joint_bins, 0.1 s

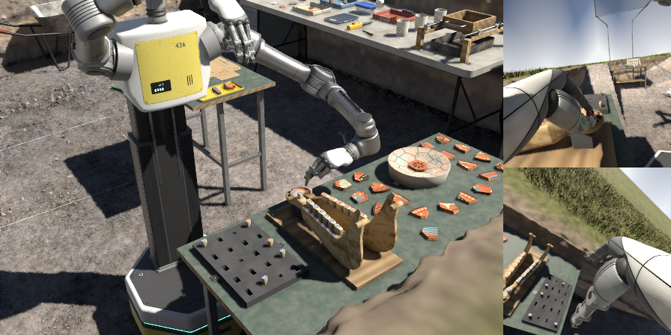R joints 117 39 -62 89 -96 101 -105, 529 56 604, 0 0 -100, 100 0 0, 104, tips 9 -10 133, 25 112 135, 7 113 135, -11 113 131. L joints 18 56 -21 83 134 -79 -61, 493 313 109, -31 -63 -71, -41 76 -50, 1, tips 16 -37 134, 18 -61 135, 7 -48 67, -11 -47 60. Torso joints 811. Base. Camera 1727 -537 1055, -76 39 -52, 48 88 -5

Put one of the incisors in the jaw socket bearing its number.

128 128 128 128 128 128 128 255 128 128 128 128 128 128 128 128 128 128 128 128 128 127 127 128 127 130 130 0 128 128 128 128 128 128 128 128 128 128 128 128 128 128 128 128
